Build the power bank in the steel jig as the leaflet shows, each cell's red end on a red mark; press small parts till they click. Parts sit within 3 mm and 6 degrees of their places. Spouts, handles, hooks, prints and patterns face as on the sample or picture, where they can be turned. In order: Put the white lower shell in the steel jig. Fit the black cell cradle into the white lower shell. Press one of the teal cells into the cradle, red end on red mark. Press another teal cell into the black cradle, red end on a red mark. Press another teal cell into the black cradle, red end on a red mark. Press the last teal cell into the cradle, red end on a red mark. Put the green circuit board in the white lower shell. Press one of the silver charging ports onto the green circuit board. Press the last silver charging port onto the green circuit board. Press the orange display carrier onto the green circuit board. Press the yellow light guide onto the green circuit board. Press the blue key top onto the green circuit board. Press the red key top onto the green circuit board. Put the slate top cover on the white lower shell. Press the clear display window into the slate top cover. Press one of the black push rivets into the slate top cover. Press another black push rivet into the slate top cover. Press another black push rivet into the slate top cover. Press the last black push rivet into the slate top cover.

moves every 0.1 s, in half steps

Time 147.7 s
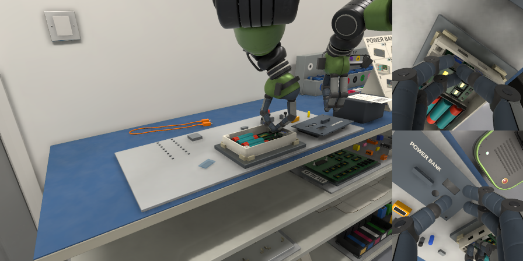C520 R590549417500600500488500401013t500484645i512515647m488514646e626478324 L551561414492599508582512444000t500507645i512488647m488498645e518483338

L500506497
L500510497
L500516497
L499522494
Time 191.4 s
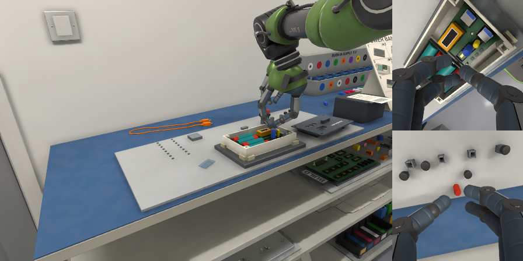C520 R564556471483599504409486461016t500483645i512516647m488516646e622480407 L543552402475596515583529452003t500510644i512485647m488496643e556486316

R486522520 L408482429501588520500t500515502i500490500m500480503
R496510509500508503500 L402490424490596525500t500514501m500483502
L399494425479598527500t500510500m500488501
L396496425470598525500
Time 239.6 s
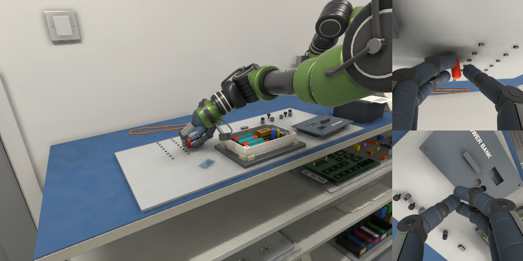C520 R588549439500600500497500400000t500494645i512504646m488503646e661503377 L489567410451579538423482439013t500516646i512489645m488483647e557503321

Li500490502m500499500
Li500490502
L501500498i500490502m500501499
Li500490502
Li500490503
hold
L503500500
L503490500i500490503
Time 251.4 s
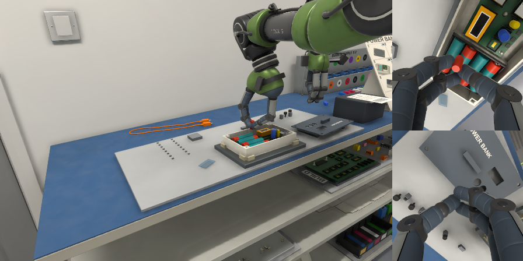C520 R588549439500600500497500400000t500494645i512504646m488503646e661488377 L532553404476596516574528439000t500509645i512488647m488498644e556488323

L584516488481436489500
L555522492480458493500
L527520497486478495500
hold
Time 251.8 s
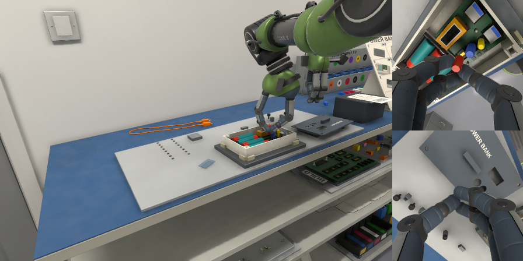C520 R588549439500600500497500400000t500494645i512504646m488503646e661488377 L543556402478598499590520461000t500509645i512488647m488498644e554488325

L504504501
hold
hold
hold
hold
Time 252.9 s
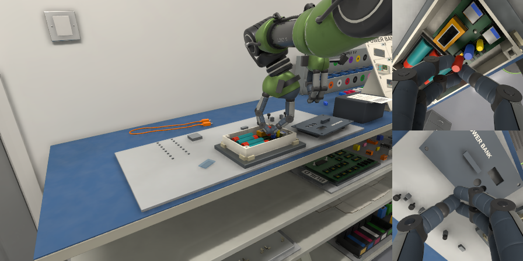C520 R588549439500600500497500400000t500494645i512504646m488503646e661488377 L543558402478598496590519461000t500509645i512488647m488498644e554488326

L500512497
L501512498
L501512498
L501508498
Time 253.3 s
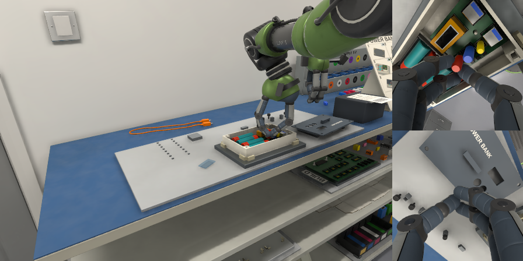C520 R588549439500600500497500400000t500494645i512504646m488503646e661488377 L543560402478597496590518461000t500509645i512488647m488498644e554488327

hold
hold
Lt500494498i500511495
hold
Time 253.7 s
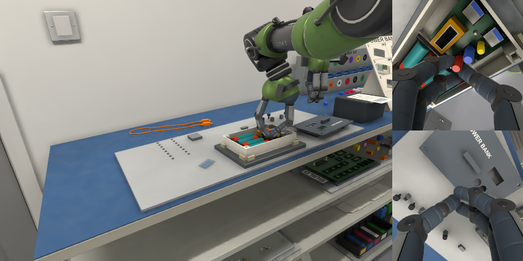C520 R588549439500600500497500400000t500494645i512504646m488503646e661488377 L543560402478597496590519461000t500509645i512488646m488498644e554488327

L501500498t500491496i500513494m500504498
L501506498t500484492i500518492m500509496
L501510498t500482491i500519491m500510495
L501514498
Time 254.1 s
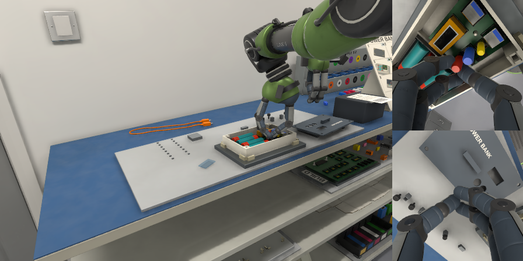C520 R588549439500600500497500400000t500494645i512504646m488503646e661488377 L543561402478597496590519461000t500508644i512488646m488501643e554488327

L502514497i500520491
hold
hold
hold
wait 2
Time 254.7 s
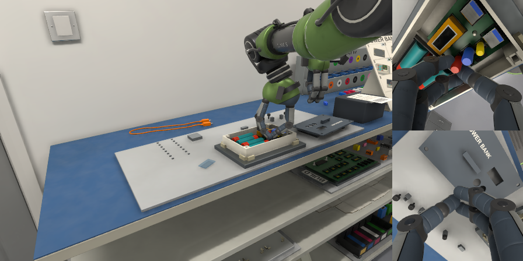C520 R588549439500600500497500400000t500494645i512504646m488503646e661488377 L543561402478597496590519461000t500507644i512488646m488501643e554488327

hold
hold
hold
hold
hold
Lt500485493i500521490
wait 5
R503500495500490500500i500499499 L500500500
R510502490498478499500t500498500i500503500m500503500 L500492500t500489495i500516493m500506497
R518508481497456498500t500491500i500509500m500509500 L500490500t500496498i500506498m500502499
R528514473494438498500t500488500i500512500m500512500 Lt500500499i500499500m500499500
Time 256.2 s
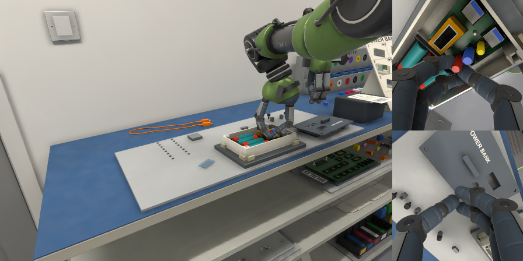C520 R589549437501600499507499400000t500492645i512507646m488506646e663487376 L543561402478598496590519461000t500508645i512488646m488501643e554488327

R533526467494426498500 Lt500501499i500498500m500498500
R534538465496424499500 L501494498502500501500t500502500i500496500m500496500
R527542472497438500500 L501484498508500503500t500502500
R519538479497458500500 L498470496515502503500
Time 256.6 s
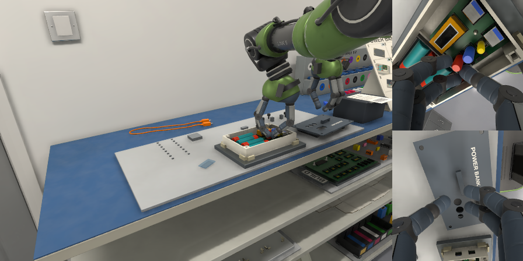C520 R594554432503600496546495411016t500482645i512516646m488516646e670486370 L543560402478597497590519461002t500511644i512485646m488498643e554488327

R510526490497478500500m500501500 L488452486522514503500i500501500
L473444476527530504500i500503500
L449452457523554509500t500502500m500493502
L430468444514574515500t500506500i500498500m500488502
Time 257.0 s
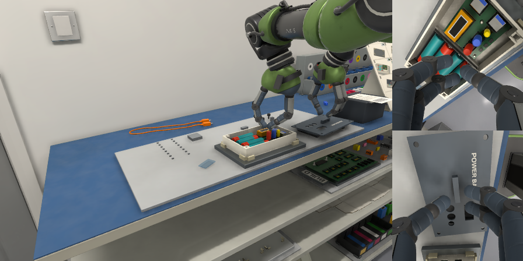C520 R595558431503600495555494416017t500482645i512516646m488516646e671485368 L540553400477597510586525455003t500512644i512486646m488497643e557487317

L415482433501588523500t500514501i500489500m500480502
L410490430492594526500m500483502
L408496429481598528500t500509501i500491500
L406498429472598527500
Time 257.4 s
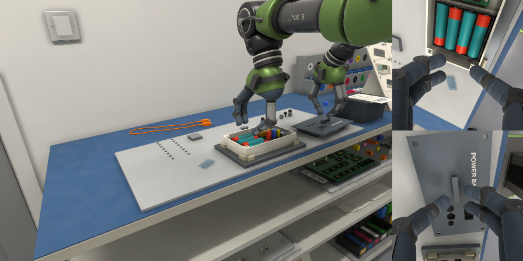C520 R595558431503600495554494416017t500482645i512516646m488516646e671485368 L525549389475593525546535418031t500525645i512476646m488477646e562485309

L404498431462600520500
L404496431456600511500
L405496434451598497500m500499500
L409496439451592486500
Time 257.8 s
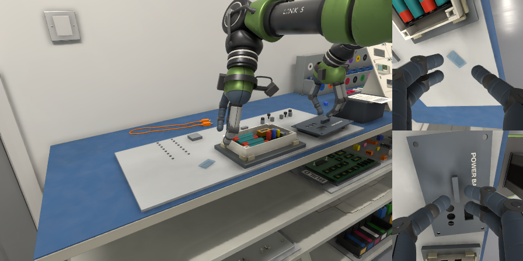C520 R595558431503600495554494416017t500482645i512516646m488516646e671485368 L510549378481596518491517402034t500526646i512474646m488475647e566485311

L425498450458574476500
L445498464467554474500
L468498480478532480500
hold
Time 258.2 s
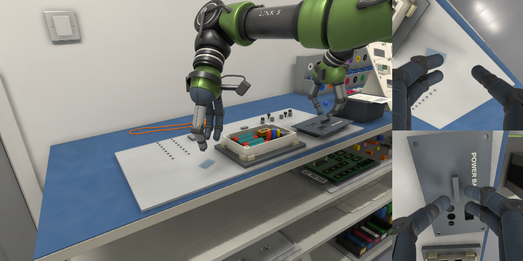C520 R595558431503600495554494416017t500482645i512516646m488516646e671485368 L500549371498600502458501409035t500526646i512474646m488475647e564487320

hold
hold
hold
R503508500
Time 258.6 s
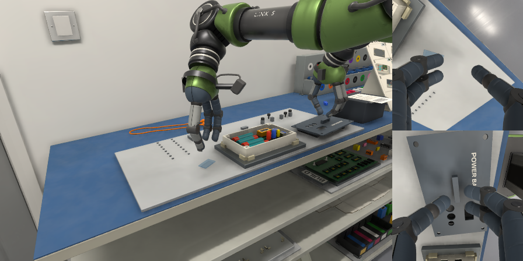C520 R595558431503600495554494416017t500482645i512516646m488516646e671485368 L499548371500600500456500410035t500526646i512474646m488475647e563487321

R502518501
R502530501
R502532501
R501524498
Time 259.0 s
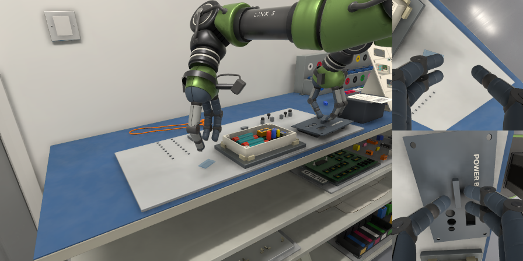C520 R595562431503600495554494416017t500482645i512516646m488516646e670485369 L499549371500600500456500410035t500526646i512474646m488475647e563487321

R501514498
R501504498
Rt500503500i500497500m500497500
Rt500504500i500496500m500496500
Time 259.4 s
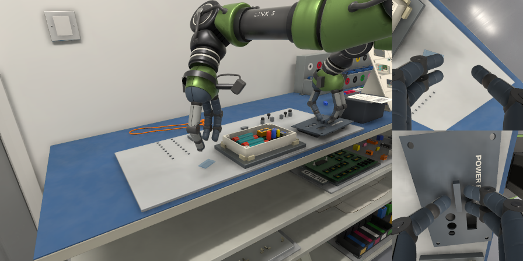C520 R595563431503600495554494416016t500483645i512516646m488516646e670485369 L499549371500600500456500410035t500526646i512474646m488475647e563487321

Rm500496500
Rt500504500i500496500m500496500
Rt500504500i500496500m500496500
Ri500496500m500495500
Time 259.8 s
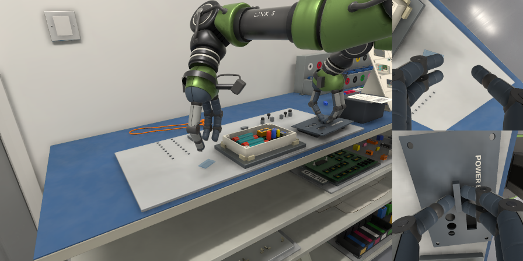C520 R596563431503600495554494416006t500488645i512511647m488511647e670485369 L499549371500600500456500410035t500526646i512474646m488475647e563487321

Ri500498500m500498500
Rt500504498i500496498m500496498
Rt500510495i500492496m500492496
Rt500515493i500489495m500489495
Rt500514493
hold
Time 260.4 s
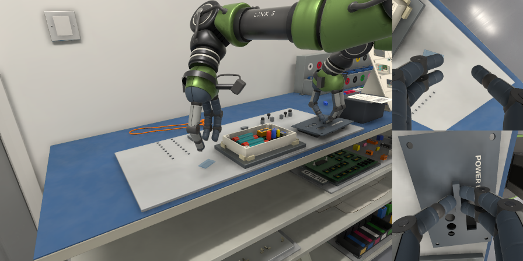C520 R596563431503600495554494416003t500490644i512510646m488510646e670485369 L499549371500600500456500410035t500526646i512474646m488475647e563487321

Rt500513494m500489495
hold
hold
R501484498
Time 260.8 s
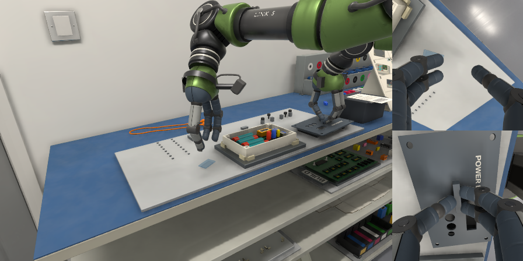C520 R596563431503600495554494416003t500490644i512510646m488510646e670485369 L499549371500600500456500410035t500526646i512474646m488475647e563487321

R501468498
R500448497502500501500
R497438498502504501500
R487438494503520502500
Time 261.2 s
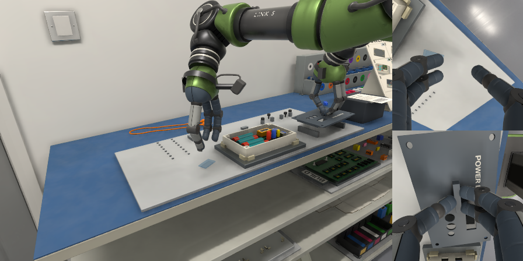C520 R595555431503600496554495416003t500490644i512510646m488510646e671485368 L499549371500600500456500410035t500526646i512474646m488475647e563487321

R475446487503540502500
R458464476505566503500
R445480471507586507500
R437492468508598510500
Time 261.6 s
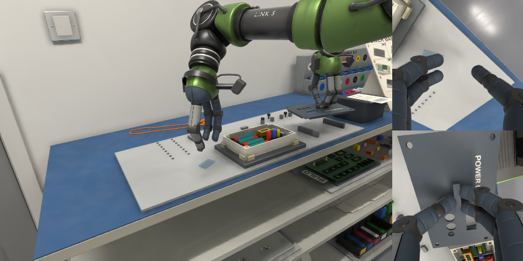C520 R589550428499600498520498402003t500490644i512510646m488510646e671486373 L499549371500600500456500410035t500526646i512474646m488475647e563487321

R432498467507604515500
R431498466505606521500
R431498466504606525500
R434498466501606530500
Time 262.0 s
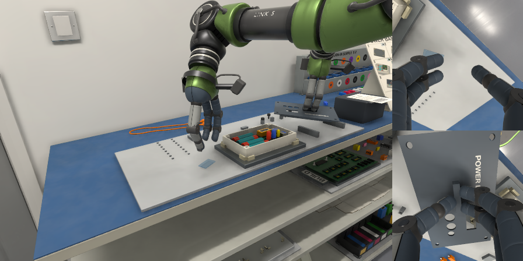C520 R577550422489599505462500408003t500490644i512510646m488510646e661488380 L499549371500600500456500410035t500526646i512474646m488475647e563487321

R435498467496604534500
R436498465490604535500
R435498467484604533500
R435498467478602531500
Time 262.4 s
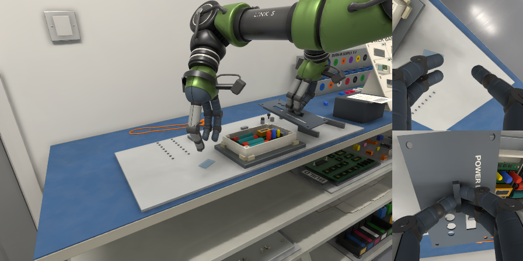C520 R566550417474596511418484445003t500490644i512510646m488510646e651488383 L499549371500600500456500410035t500526646i512474646m488475647e563487321

R434496469475602529500
R434496469472600527500
R435498467468600524500
R434498466466600518500
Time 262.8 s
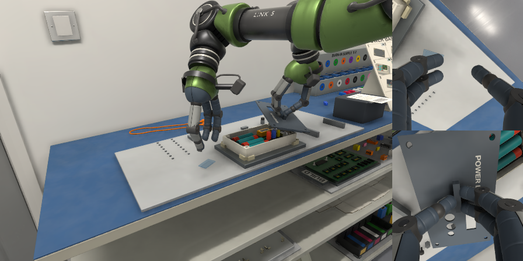C520 R554550412467593513406466500003t500490644i512510646m488510646e641488385 L499549371500600500456500410035t500526646i512474646m488475647e563487321

R434498466463600511500
R432496467462600502500
R431496469463600496500
R433500470468598487500
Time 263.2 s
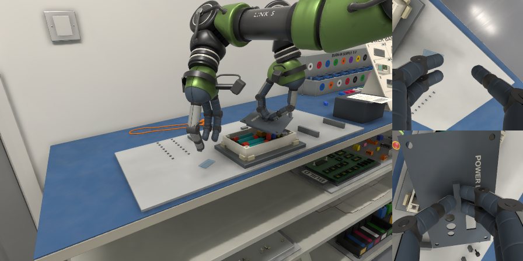C520 R543550407472595512423471557003t500490644i512510646m488510646e630486388 L499549371500600500456500410035t500526646i512474646m488475647e563487321

R437506471470594479500
R448516476477576470500
R462522481484556467500
R478518490491532474500
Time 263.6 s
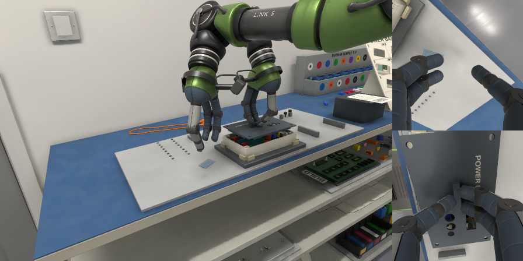C520 R535553403493599507451490586003t500490644i512510646m488510646e614480392 L499549371500600500456500410035t500526646i512474646m488475647e563487321

hold
hold
L504498498
R506498499
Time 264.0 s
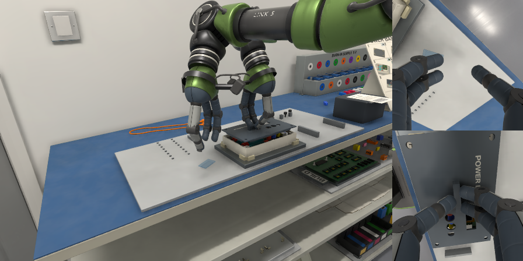C520 R534553403497600507454493588003t500490644i512510646m488510646e610478393 L499549370500600500456500410035t500526646i512474646m488475647e563487321

hold
R504500498
R502504497502500501500
R505508496503500502500
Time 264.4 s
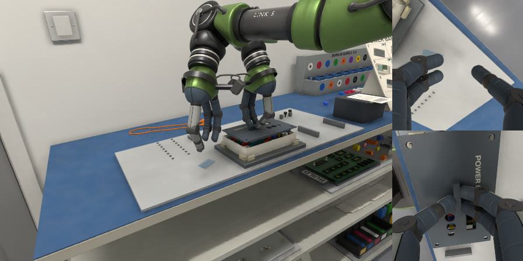C520 R534554402497600507454493588003t500490644i512510646m488510646e610478393 L499549370500600500456500410035t500526646i512474646m488475647e563487321

R505512496
R504512498
R503512500
R500512500t500512495i500489495
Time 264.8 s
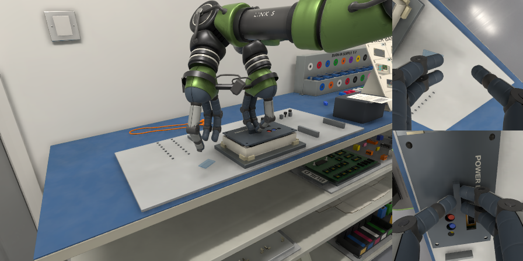C520 R535556402496600508454491588003t500490644i512510646m488510646e610478393 L499549370500600500456500410035t500526646i512474646m488475647e563487321

R503514500
R503510500
hold
R503498500
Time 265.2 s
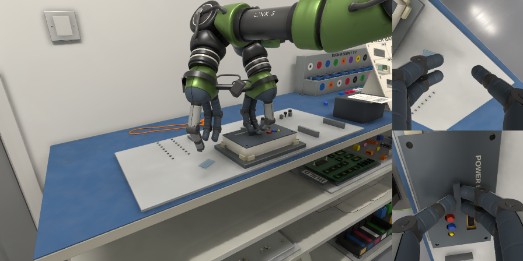C520 R535557402496600508454491588003t500490644i512510646m488510646e610478393 L499549370500600500456500410035t500526646i512474646m488475647e563487321

hold
R501494498
hold
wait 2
R503492500
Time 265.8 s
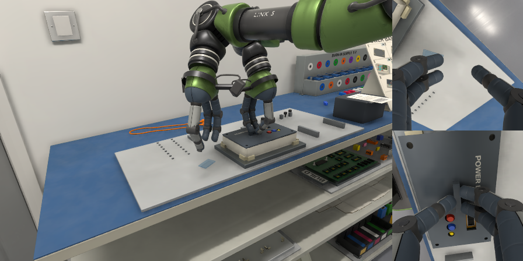C520 R535557402496600508454491588003t500490644i512510646m488510646e610478393 L499549370500600500456500410035t500526646i512474646m488475647e563487321

R503488500
R504488498
hold
hold
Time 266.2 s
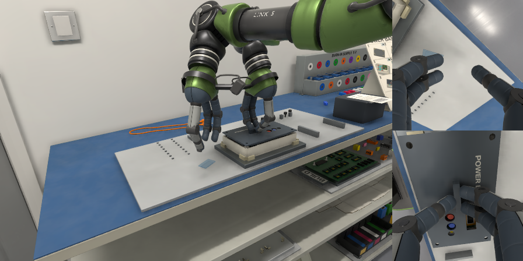C520 R535555402496600508454491588003t500490644i512510646m488510646e611479393 L499549370500600500456500410035t500526646i512474646m488475647e563487321

R503498500
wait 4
R503498500
hold
hold
hold
R502502501498500499500
R500504500
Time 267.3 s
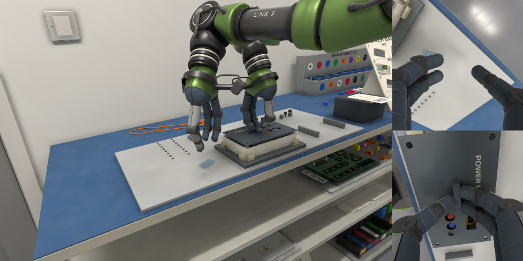C520 R535556402496600508454492588003t500490644i512510646m488510646e610478393 L499549370500600500456500410035t500526646i512474646m488475647e563487321

R500508500
R500508500498500499500
R503508500
R503506500
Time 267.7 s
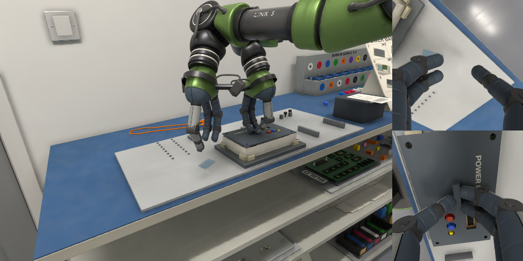C520 R534557403497600507454493588003t500490644i512510646m488510646e609478394 L499549370500600500456500410035t500526646i512474646m488475647e563487321

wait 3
Rt500509496i500491496m500491496
Rt500503499i500497499m500497499
Rt500499500i500501500m500501500
Rt500498500i500502500m500502500
Rt500497500i500503500m500503500
hold
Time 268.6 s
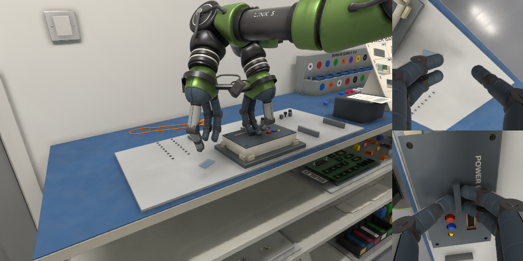C520 R534557402497600507454493588008t500488644i512513646m488513646e609478394 L499549370500600500456500410035t500526646i512474646m488475647e563487321

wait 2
Rt500498501
hold
R503498500 L503500500
R503486500t500497501 L503504510500504500500
R506470502500502500500 L504510522500510500500
R514454512499514502500t500499500m500501500 L502524546500522500500
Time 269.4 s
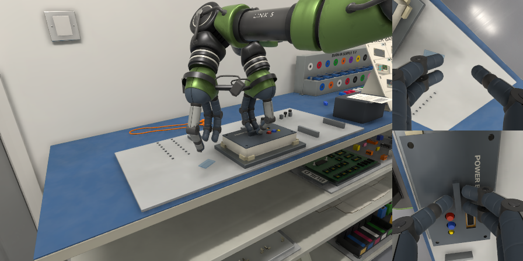C520 R534557402497600507454493588011t500485645i512514646m488514646e609478394 L499549371500600500455500411035t500526646i512474646m488475647e562487321

R528448529499532502500t500499500i500501500 L502538563500530500500
R547460555498558503500 L503550568500532500500
R564476576495578504500t500498500i500502500m500502500 L504554561502528501500
R576492590495594504500 L504550539502518501500
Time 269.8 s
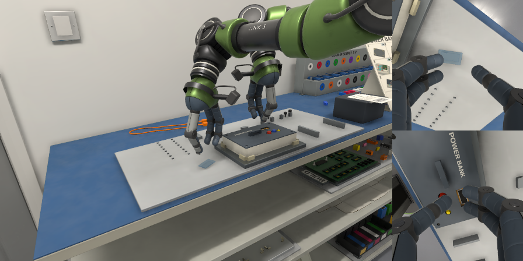C520 R540549410497600506479493597014t500484645i512515646m488515646e619482394 L499557382500600500440500420035t500526646i512474646m488475647e558488326

R583498595495600504500 L503538519
R584498596495604504500 L504524505
R583498597495604504500 L503510500
R583498597495604504500
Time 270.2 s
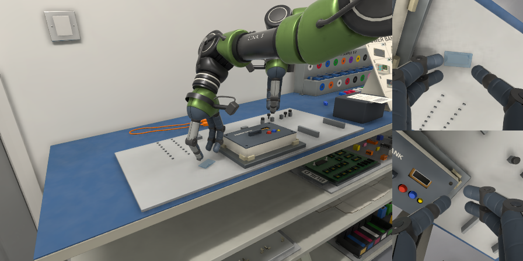C520 R553549426498600504536497593016t500483645i512516646m488516646e634486394 L499562384500600500437500422035t500526646i512474646m488475647e557488327

R583500597496604502500
R583500597497604500500
R582498599497604500500
R580498595497602500500
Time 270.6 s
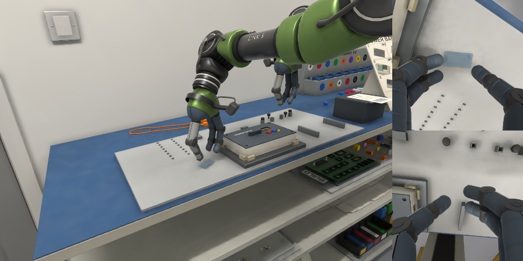C520 R567549442499600502582500558016t500483645i512516646m488516646e643488391 L499562384500600500437500422035t500526646i512474646m488475647e557488327

R576498590497596500500
R562500572498576499500
R545500551500556500500
R525500527501532498500
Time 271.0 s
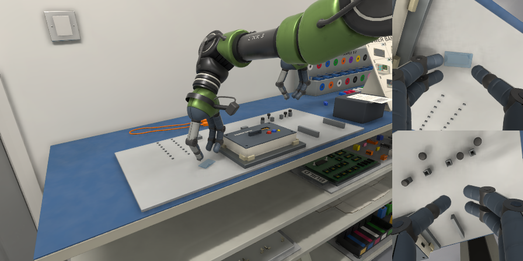C520 R577549454499600500599501517016t500483645i512516646m488516646e647488388 L499562384500600500437500422035t500526646i512474646m488475647e557488327

R512500511
hold
hold
hold
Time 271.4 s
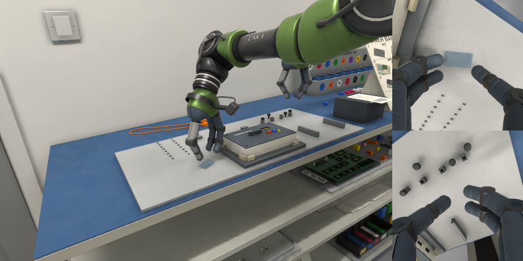C520 R579549456500600500600500507016t500483645i512516646m488516646e648488388 L499562384500600500437500422035t500526646i512474646m488475647e557488327

hold
hold
L500508500
L500518500500502500500
L500528500
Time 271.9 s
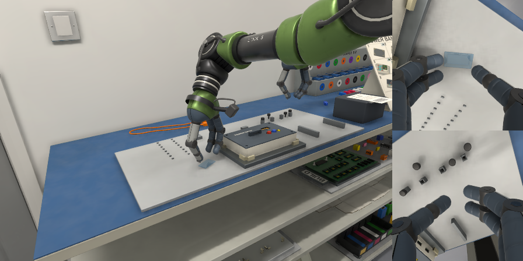C520 R579549456500600500600500507016t500483645i512516646m488516646e648488388 L499563385500600500437500422035t500526646i512474646m488475647e556488328

L501532498
L501524498
L501514498
R501498498
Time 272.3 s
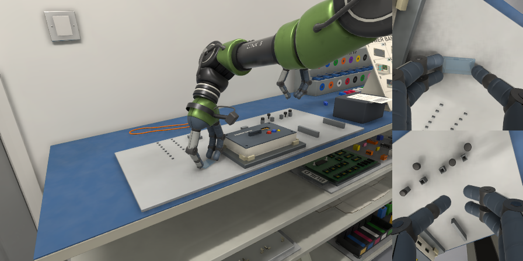C520 R579549456500600500600500507016t500483645i512516646m488516646e648488388 L499568385500600500437500423035t500526646i512474646m488475647e556488328

Lt500496500i500504500m500504500
Lt500495500m500505500
Lt500500499i500504500m500505500
Lt500498499i500501500m500501499
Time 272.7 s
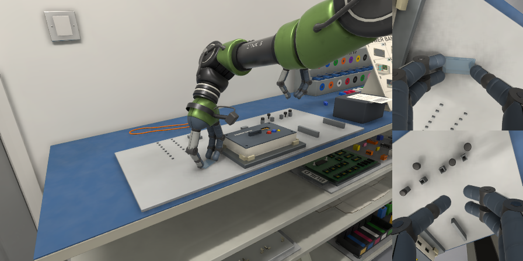C520 R579549456500600500600500507016t500483645i512516646m488516646e648488388 L499568385500600500437500423031t500525645i512477646m488477647e556488328

Lt500494498i500503499m500504498
Lt500491498i500505499m500506498
Lt500491498
Li500505499m500505499
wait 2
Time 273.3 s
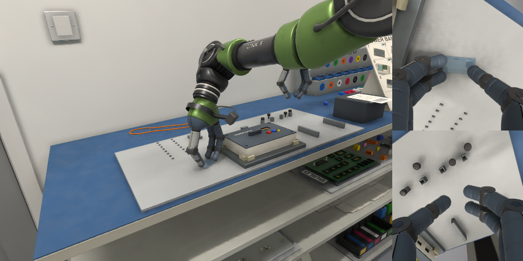C520 R579549456500600500600500507016t500483645i512516646m488516646e648488388 L499568385500600500437500423025t500521645i512479646m488479646e556488328

L501486498
L501472498
L501450498
L503436500
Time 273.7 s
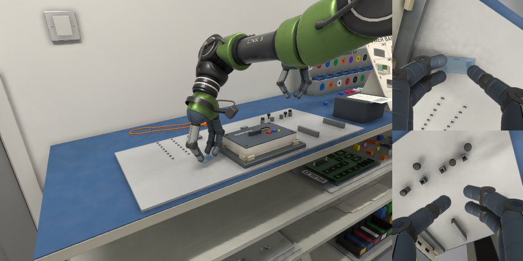C520 R579549456500600500600500507016t500483645i512516646m488516646e648488388 L499563385500600500437500423025t500521645i512479646m488479646e556488328

L514428505500504500500
L529428515500508500500
L555442533500514500500
L580458549500520500500
